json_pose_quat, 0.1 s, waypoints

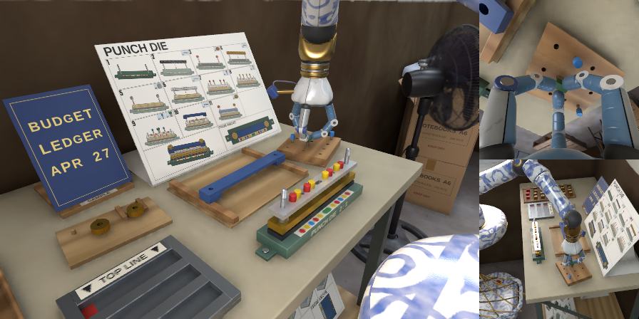R 537 -284 843, 0 0 -100, 29 -96 0, 12, tips 0 -13 131, 13 6 132, -13 6 132. Base. Camera 158 301 1126, 65 -61 -44, -69 -72 -2
{"arm": {"position": [0.537, -0.284, 0.843], "rotation": [0.002, -0.989, -0.148, 0.000], "gripper": 0.012, "thumb": [0.000, -0.013, 0.131], "index": [0.013, 0.006, 0.132], "middle": [-0.013, 0.006, 0.132]}, "base": [0.000, 0.000, 0.000]}

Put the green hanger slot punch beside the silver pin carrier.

{"arm": {"position": [0.537, -0.284, 0.853], "rotation": [0.003, -0.989, -0.150, 0.000], "gripper": 0.000, "thumb": [0.000, -0.010, 0.131], "index": [0.007, 0.004, 0.129], "middle": [-0.008, 0.004, 0.129]}}
